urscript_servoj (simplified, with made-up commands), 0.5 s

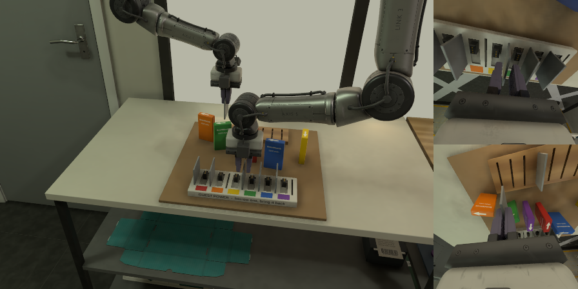R joints 9 48 -115 122 -9 -74 -95, -33 -207 166, 0 0 -100, -41 91 0, 3. L joints 8 14 -80 90 11 -78 -77, 170 -12 92, -1 0 -100, -42 91 0, 17. Torso joints 650. Base. Camera 887 405 692, -69 -49 -54, -57 82 -1
right: servoj([0.1630, 0.8344, -2.0009, 2.1281, -0.1622, -1.2986, -1.6633])
right: rq_move(247)
left: servoj([0.1431, 0.2373, -1.3915, 1.5713, 0.1916, -1.3683, -1.3506])
left: rq_move(209)
set_torso([0.650])
set_base([0.000, 0.000, 0.0000])

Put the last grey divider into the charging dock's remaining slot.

right: servoj([0.4026, 0.7772, -1.8842, 2.2758, 0.1774, -1.4372, -1.8021])
right: rq_move(254)
left: servoj([0.0269, 0.3022, -1.4711, 1.8021, 0.0622, -1.5065, -1.2336])
set_base([0.000, 0.000, 0.0002])
